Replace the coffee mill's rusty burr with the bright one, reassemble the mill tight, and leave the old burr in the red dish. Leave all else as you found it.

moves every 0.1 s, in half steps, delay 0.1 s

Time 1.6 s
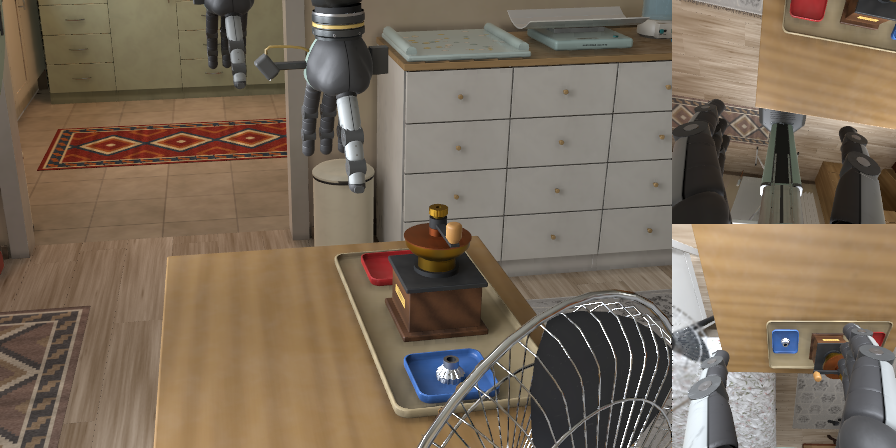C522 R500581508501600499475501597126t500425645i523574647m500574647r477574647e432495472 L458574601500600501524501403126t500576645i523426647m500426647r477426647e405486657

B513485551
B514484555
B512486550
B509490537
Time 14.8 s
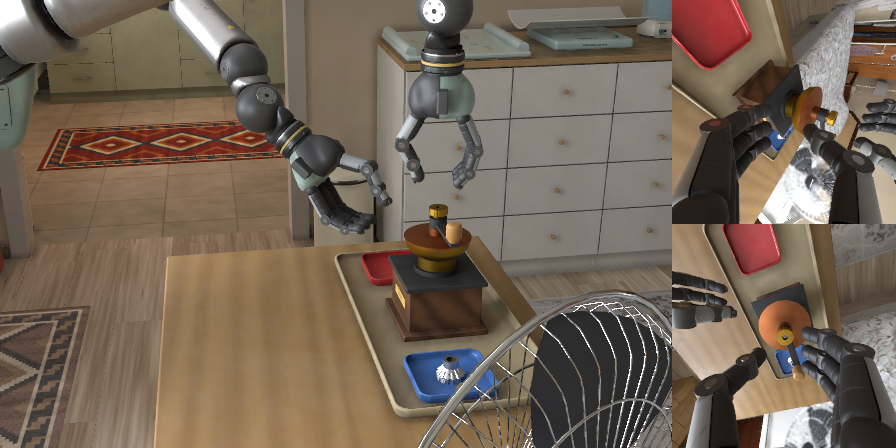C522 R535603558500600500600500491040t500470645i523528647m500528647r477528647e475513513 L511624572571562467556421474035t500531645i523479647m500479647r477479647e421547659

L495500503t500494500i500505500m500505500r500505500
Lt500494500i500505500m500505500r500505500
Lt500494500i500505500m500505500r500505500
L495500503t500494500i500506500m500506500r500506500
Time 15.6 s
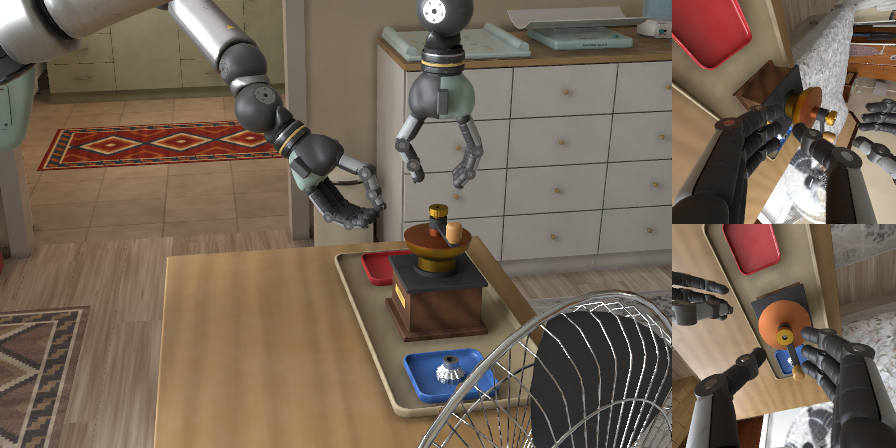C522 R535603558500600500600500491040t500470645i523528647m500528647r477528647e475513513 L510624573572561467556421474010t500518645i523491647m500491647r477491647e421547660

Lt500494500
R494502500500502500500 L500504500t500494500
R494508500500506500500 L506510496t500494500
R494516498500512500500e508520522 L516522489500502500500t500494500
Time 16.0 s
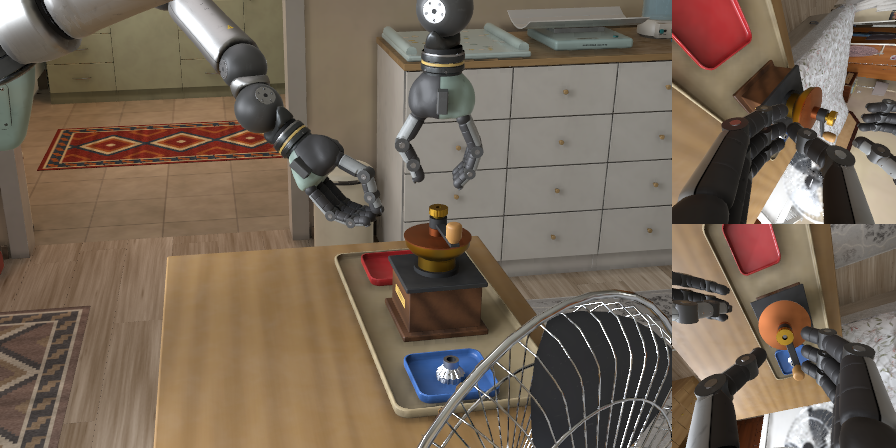C522 R535603558500600500600500491040t500470645i523528647m500528647r477528647e475513513 L510624573572561467556421474000t500512645i523495647m500495647r477495647e421547659

R495524496500522500500 L530536479t500497499i500502499m500502499r500502499
R495532496500526500500 L534540475500502500500t500496498m500503499
R492542497500522500500 L527536482t500497498
R492542499500516500500e516554516 L516528491
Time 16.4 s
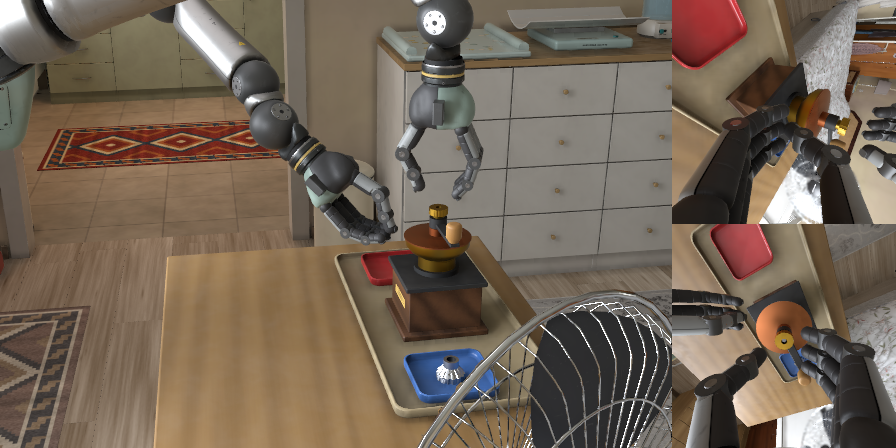C522 R536608558500600500597500477040t500470645i523528647m500528647r477528647e476516512 L517631569571562466555421473000t500509645i523497646m500494648r477497646e423552652

R491536501 L505522497
R492526499t500503500i500496500m500496500r500496500 L500520500
Rt500505500i500495500m500495500r500495500 L500518500t500497499
R494502500i500495500m500495500r500495500 L498520499
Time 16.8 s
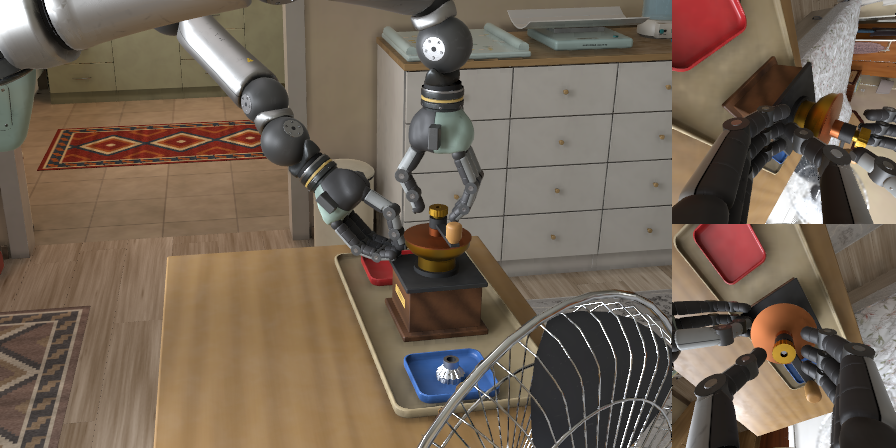C522 R535616558500600500595500470039t500471645i523527647m500527647r477527647e478522512 L520637567571562466555421473000t500509645i523497646m500494648r477497646e424556648

Rt500505500i500495500m500495500r500495500 L498524499m500502499
Rt500505500i500495500m500495500r500495500 L500526500t500496498m500500499
Rt500501500i500499500m500499500r500499500 L500524500m500498500
Rt500504499i500498499m500497499r500498499 Lt500495498
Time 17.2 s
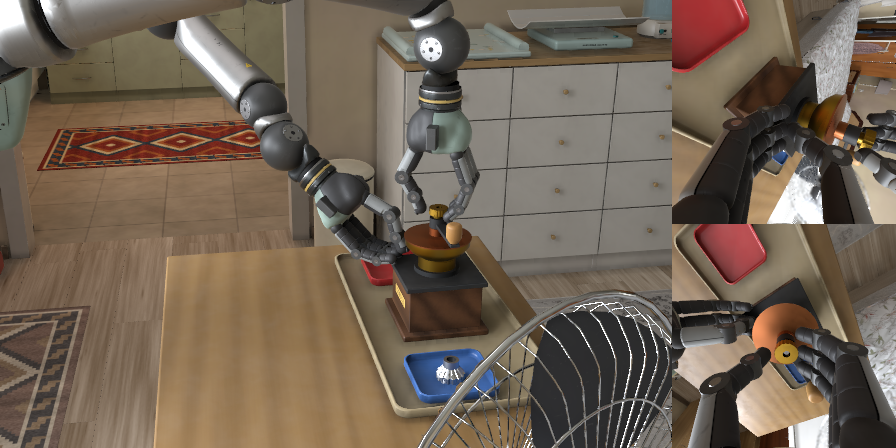C522 R535616558500600500595500470029t500476645i523521647m500523647r477521647e478522512 L520638567571561466555421473000t500512646i523497646m500500646r477497646e424558647

Rt500509496i500496498m500494497r500496498 Lt500495497m500496501
Rt500514494i500493497m500491497r500493497 Lm500495501
Rt500509497i500496499m500494498r500496499
Rt500510497i500496499m500491498r500496499 Lt500495498
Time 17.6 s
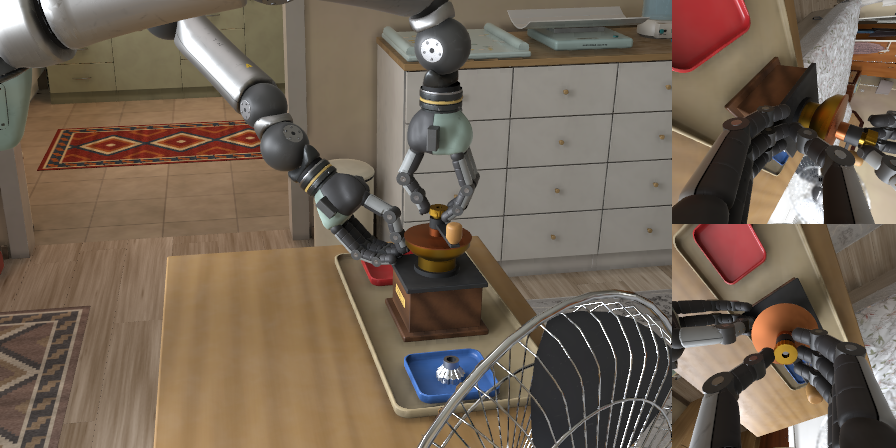C522 R535616558500600500595500470022t500482643i523517645m500521646r477517645e478522512 L520638567571561466555421473000t500513646i523497646m500501645r477498646e424558647

R498500499500488500500t500509497 Lm500493502
R501502498500462500500t500511496i500496499m500488497r500496499 Lt500496498
R503502499500434500500m500487496
R503502499500410500500i500497500m500487497r500497500
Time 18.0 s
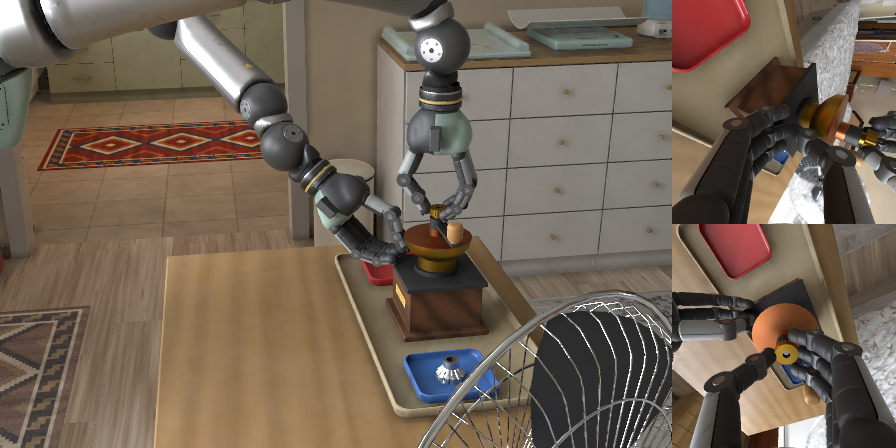C522 R535616558500600500599500483021t500483643i523513644m500521646r477513644e478522512 L520638567571561466555421473000t500514645i523497646m500501644r477498646e424558647

R502502501500396500500t500512496 Lt500497498m500492502
R502502501500390500500e503510522
R500502500500390500500t500513496i500499500r500499500e506520519
R499502502500390500500t500512496 Lt500497499m500491503
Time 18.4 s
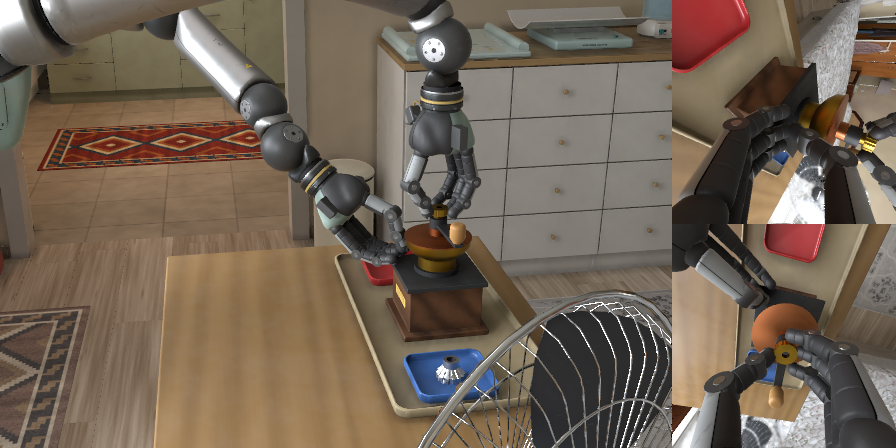C522 R535616557500600500585500553021t500482643i523511644m500521647r477511644e477520513 L520638567571561466555421473000t500514644i523497646m500501643r477498646e424558647

R499502502500390500500t500511496e504514520
R499502504500390500500t500509497i500501500m500490497r500501500e506518521 Lt500497499
R497504503500388500500t500507498i500502501r500502501e506520519 Lt500498499m500490503
R497504503500390500500t500506498i500503501m500491498r500503501
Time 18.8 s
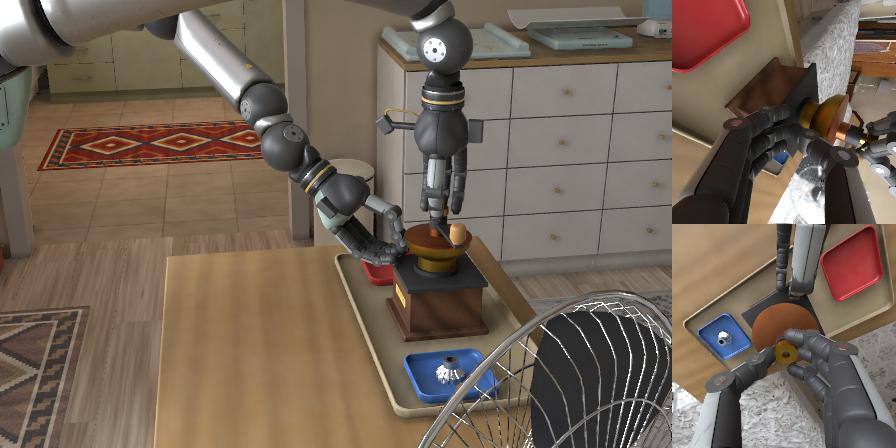C522 R536616557500600500518500598021t500482644i523510644m500521647r477510644e477520513 L520638567571561466555421473000t500514644i523498646m500501643r477498646e424558647

R495504503500388500500t500506498e504516518
R495502503498390499500t500505499
R496504501498390499500m500492498e506516521 Lt500498499m500489504
R496504501499390502500e506520521
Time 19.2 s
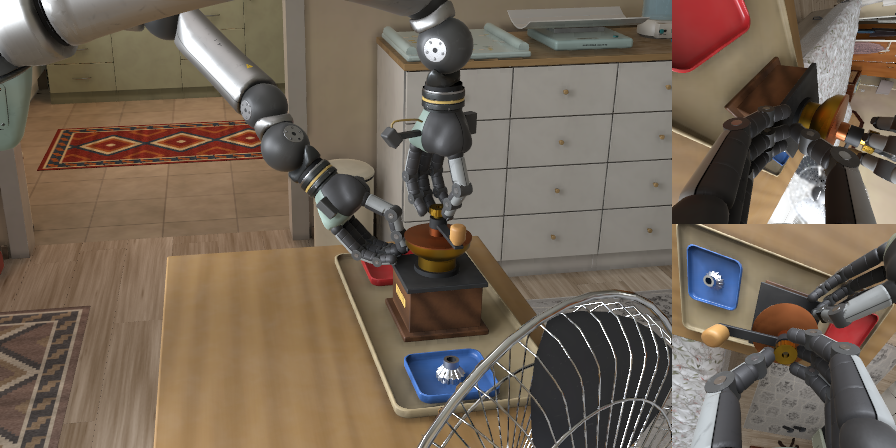C522 R536616558500600500439500579021t500482644i523513645m500521647r477513645e477519513 L520638567571561466555421473000t500515644i523498646m500501642r477499646e424558647

R494504498499390502500t500506498i500501501m500493498r500501501e506522515
R494504498500392500500t500505498
R494504498500390500500i500502500m500494498r500502500e504514518 Lt500498499
R494504498498390499500t500504498i500501500r500501500e506518521
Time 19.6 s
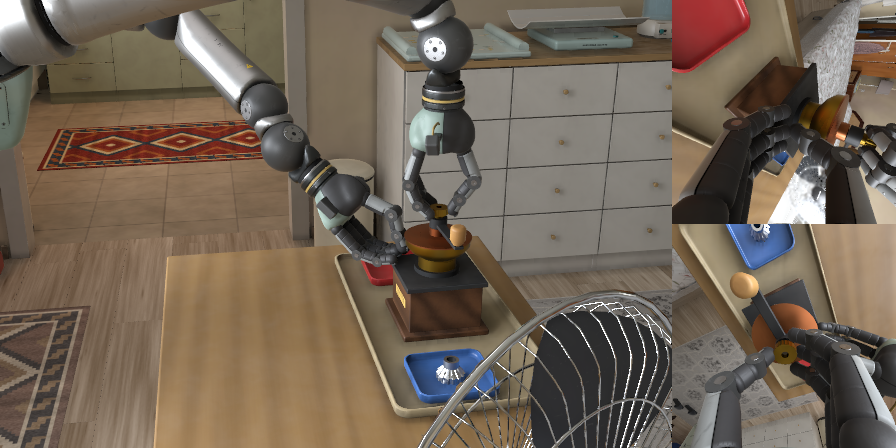C522 R536616558500600500400500509021t500481645i523514646m500520647r477514646e477520513 L520638567571561466555421473000t500515644i523498646m500501642r477499646e424558647

R496504499498388499500t500504499e506518521
R496504499500390500500t500506498m500493498e506516521
R496504499499392502500t500510496i500498499m500492497r500498499e504516520
R497502497498392499500r500497499e504516518 Lt500498500m500488505
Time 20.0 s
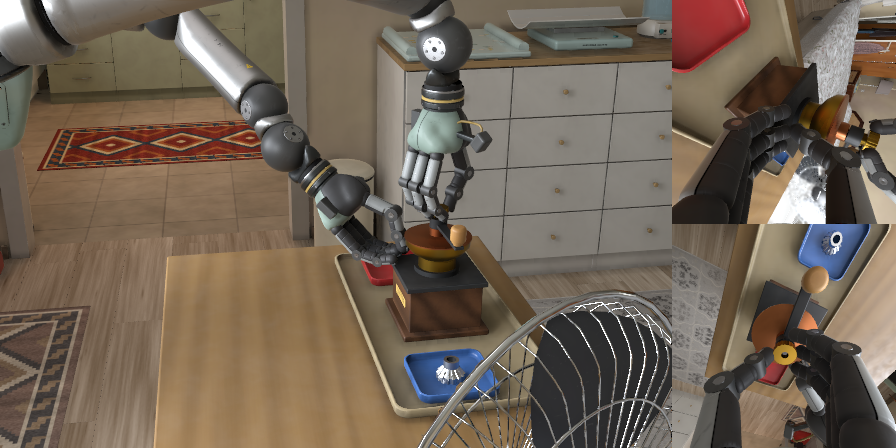C522 R536616558500600500427500432022t500481644i523514645m500520647r477514645e477520513 L520638567571561466555421473000t500515643i523498646m500501642r477499646e424558647

R497504497498392499500t500511496i500497499m500491497
R497502497500392500500t500511496m500490497e504514518
R497502497500390500500t500512496i500498500r500498500
R497504495500392500500t500511496e504514518
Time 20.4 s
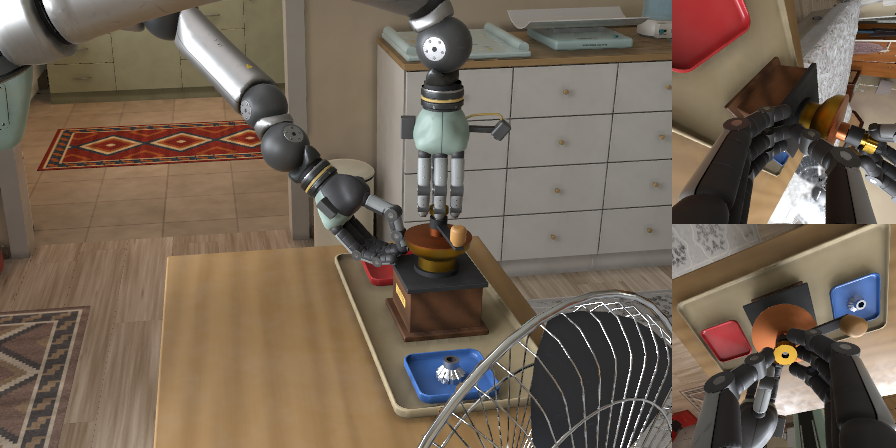C522 R536616558500600500501500400021t500482644i523512645m500520647r477512645e477519514 L520638567571561466555421473000t500516644i523498646m500501642r477499646e424558647

R499502496498400499500r500499500
R499502497500416500500t500509497
R499502497500442500500t500505499m500495499
R499502497500474500500t500501500m500499500
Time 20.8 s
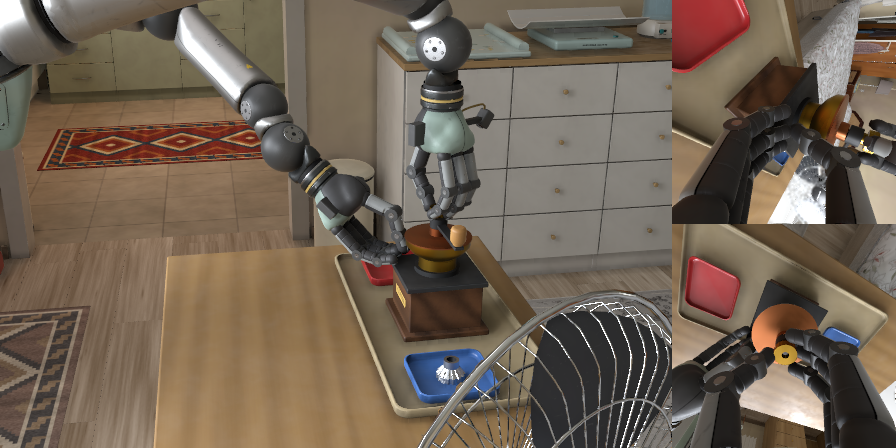C522 R535616558500600500568500427021t500482644i523511645m500520647r477511645e477518514 L520638567571561466555421473000t500516644i523498646m500501642r477499645e424558647

Rt500500499i500501500m500501500r500501500
Rt500500499i500502500
Rt500500499m500501499r500502500
Rt500499500i500502500m500502500r500502500
Rt500496500i500505500m500505500r500505500
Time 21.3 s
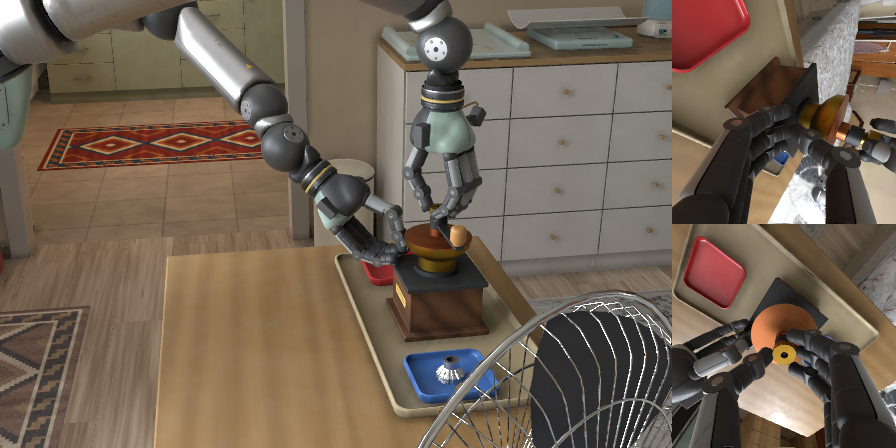C522 R536616558500600500576500435025t500479644i523512645m500521647r477512645e476517514 L520638567571561466555421473000t500516644i523498646m500501642r477499645e424558647

Rt500492500i500511501m500506500r500511501
Rt500491501i500511502m500503500r500512502
Rt500495501i500509502
Rt500499501i500505501r500505501
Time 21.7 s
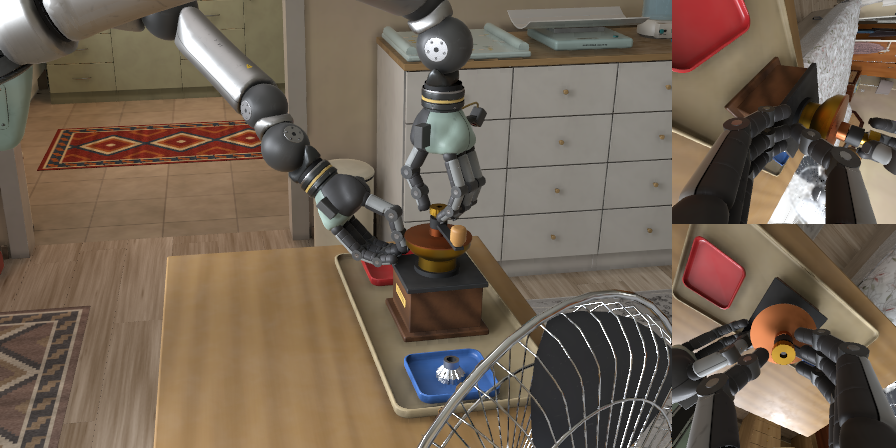C522 R536616558500600500576500435037t500472644i523522646m500526647r477522646e476517514 L520638567571561466555421473000t500516644i523498646m500501642r477499645e424558647

hold
R498502499500512500500t500501500
R498502499500536500500r500501500
R496504499500566500500
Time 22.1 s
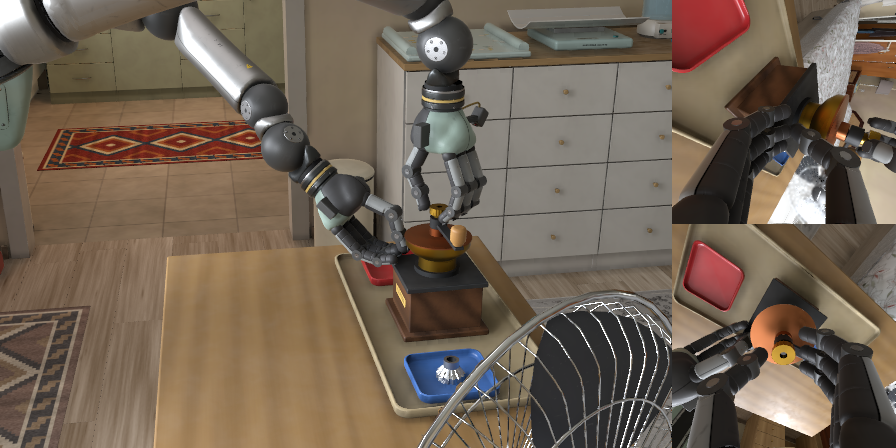C522 R536616558500600500571500429037t500472645i523526647m500526647r477525647e476517514 L520638567571561466555421473000t500516644i523498646m500501642r477499645e424558647

R496504499500590500500
R496504499500604500500
R496504501499608502500
R496502501499608502500
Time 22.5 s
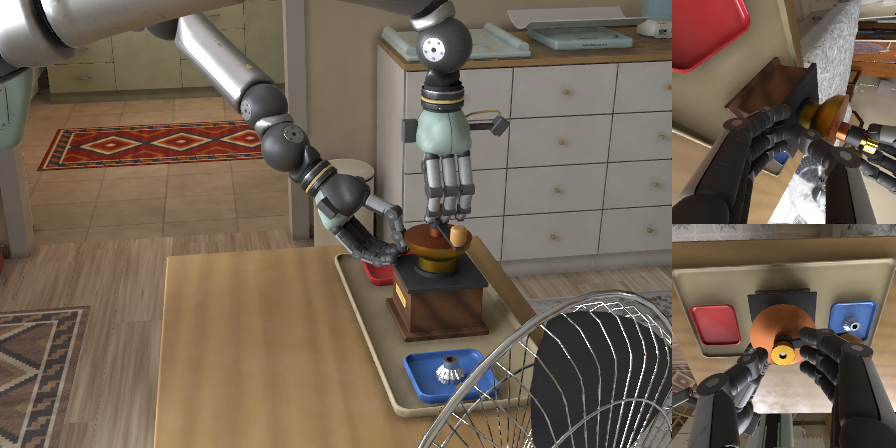C522 R536616557501600500509500400036t500472645i523526647m500526647r477526647e478521512 L520638567571561466555421473000t500516644i523498646m500501642r477499645e424558647

R496502501500608500500
R496504499500612500500e504522512
R496504499500610500500e504514520
R496502501500608500500e503510522
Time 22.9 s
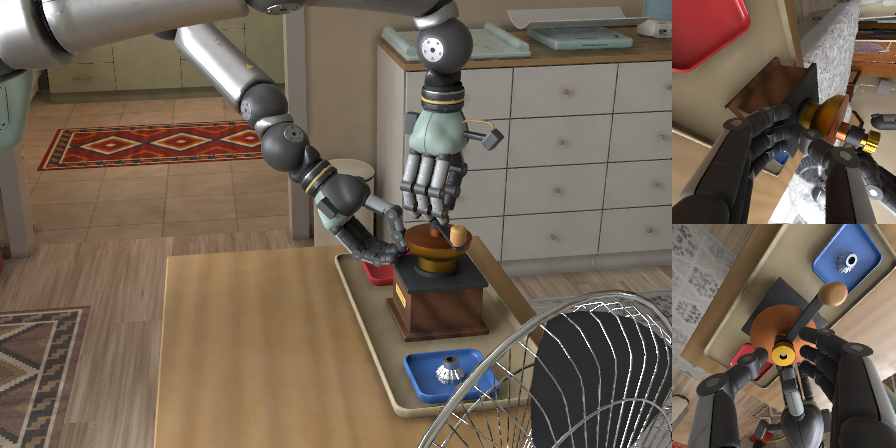C522 R536616557500600500433500426036t500472645i523526647m500526647r477526647e478525512 L520638567571561466555421473000t500516644i523498646m500501642r477499645e424558647

R496502501500610500500e503512522
R496502501500610500500e504514520
R496502501500612500500e504514520
R496504499500610500500e503512522
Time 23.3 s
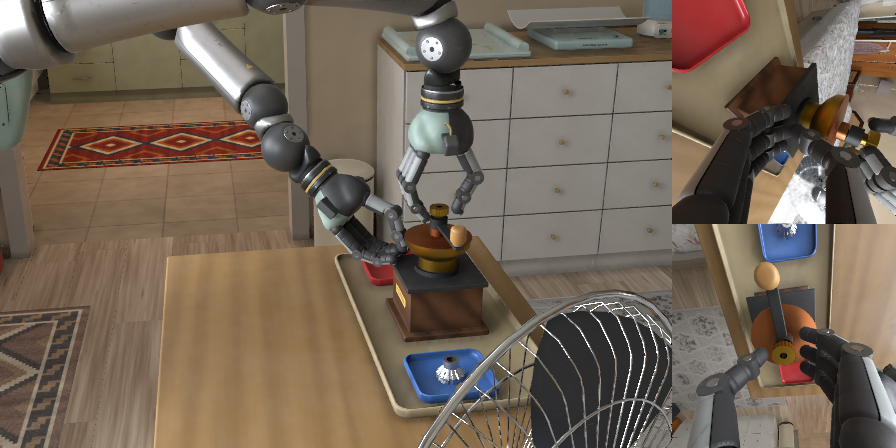C522 R536616558501600500400501499036t500472645i523526647m500526647r477526647e478525512 L520638567571561466555421473000t500516644i523498646m500501642r477499645e424558647

R496504499502610501500e504512520
R496502499502610501500e504512520
R496502499499610502500e503514522
R496502501499608502500e503514522
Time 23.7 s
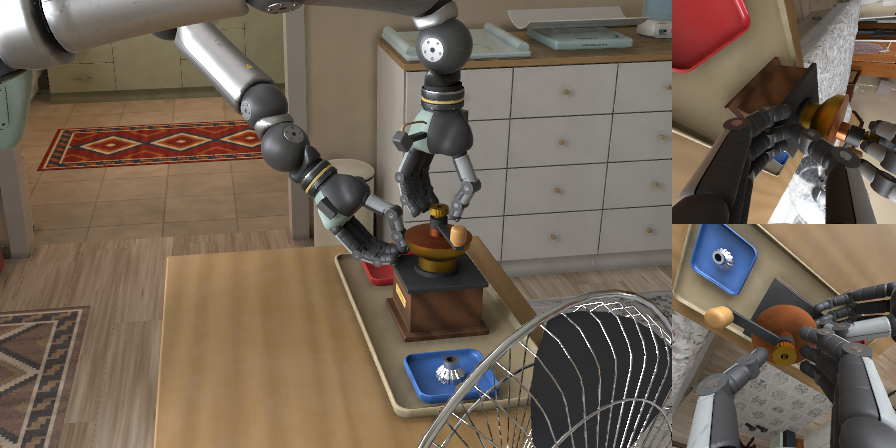C522 R536616557500600500432500574036t500472645i523526647m500526647r477526647e478525511 L520638567571561466555421473000t500516644i523498646m500501642r477499645e424558647

R496502501500608500500e504514520
R496504499500608500500e502512518
R496504499500612500500e502512518
R496502501500612500500e504514520
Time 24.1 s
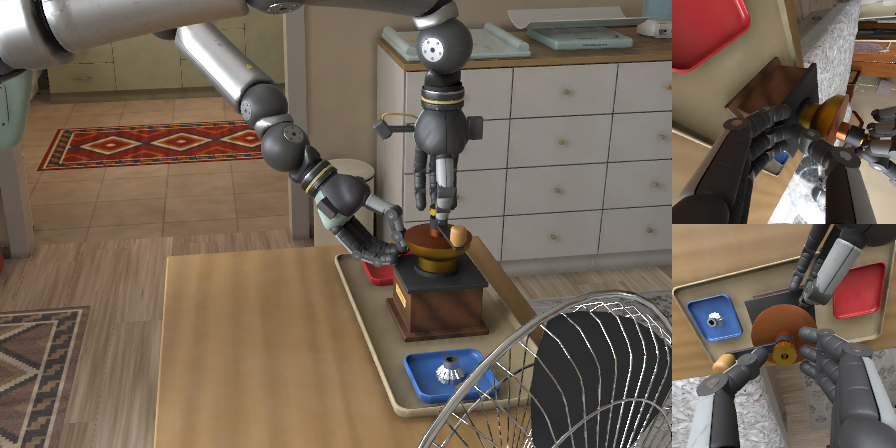C522 R536616557500600500508500600036t500472645i523526647m500526647r477526647e478525512 L520638567571561466555421473000t500516644i523498646m500501642r477499645e424558647

R496502501500610500500e504516520
R496502499500612500500e503512522
R496502499500608500500e504516520
R496502501502608501500e504512520
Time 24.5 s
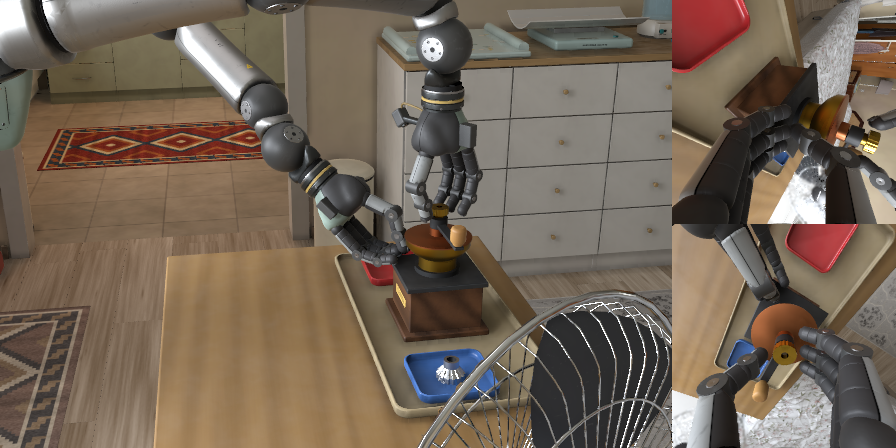C522 R536616557500600500579500561036t500472645i523526647m500526647r477526647e478525512 L520638567571561466555421473000t500516644i523498646m500501642r477499645e424558647

R496504499502612501500
R496502499500600500500t500503500i500497500m500496500r500497500
R494504498499582502500t500505500i500495500m500495500r500495500
R496504501500556500500t500505500m500495500e505518523
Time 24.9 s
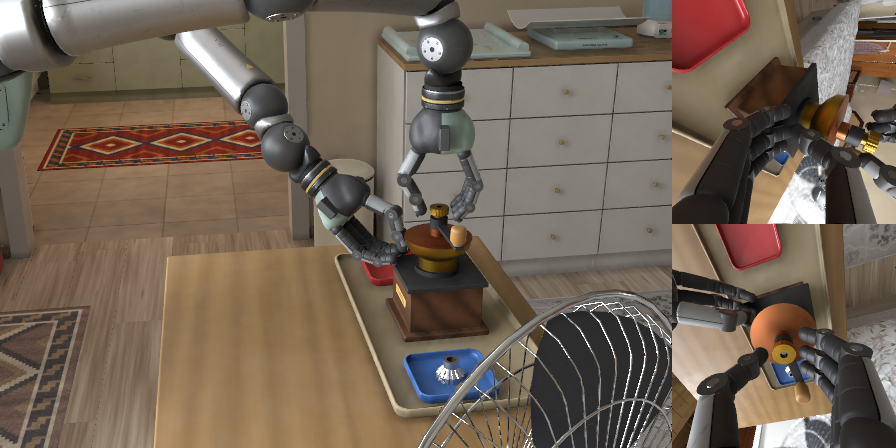C522 R536616557500600500599500488034t500473645i523525647m500524647r477525647e479527511 L520638567571561466555421473000t500516644i523498646m500501642r477499645e424558647

R496502501500528500500t500505500i500495500m500496500r500495500
Rt500504499i500498499m500498499r500498499
R496502501t500509497i500495499m500494498r500495499
Rt500514495i500494498m500492497r500494498
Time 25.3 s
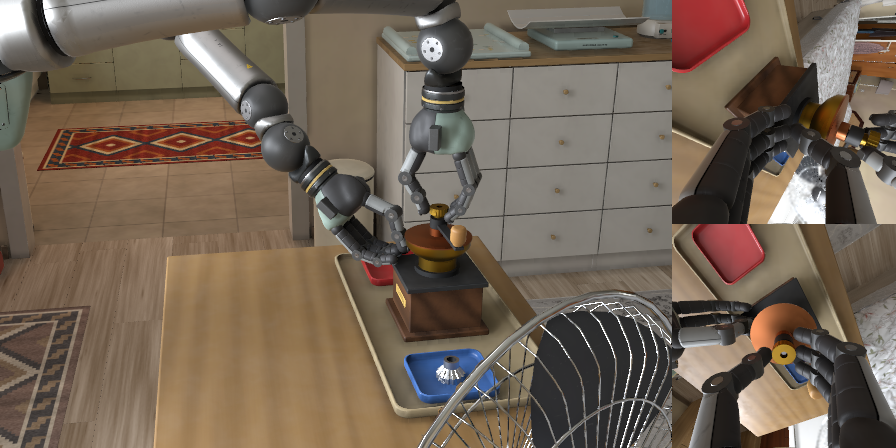C522 R536616558500600500595500470026t500478645i523520646m500521647r477520646e479528511 L520638567571561466555421473000t500516644i523498646m500501642r477499645e424558647

Rt500510496i500496499m500493498r500496499
Rt500510497i500497499m500492498r500497499
Rt500510497i500498500m500491498r500498500
R498502499500496500500t500511496
R498502499500476500500i500498499m500490497r500498499
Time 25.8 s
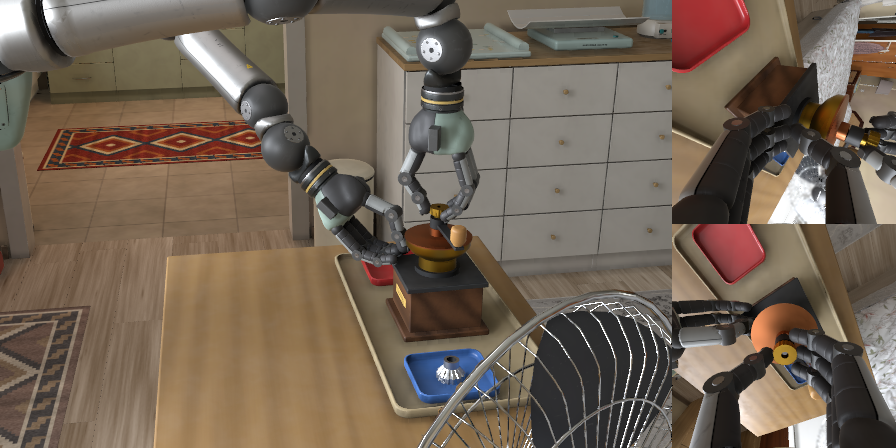C522 R536616558500600500595500470023t500480644i523515645m500521646r477515645e479528511 L520638567571561466555421473000t500516644i523498646m500501642r477499645e424558647

R498500499500448500500m500489497
R500500500500420500500i500498500r500499500
R499502502500400500500e499490529
R497500501500392500500
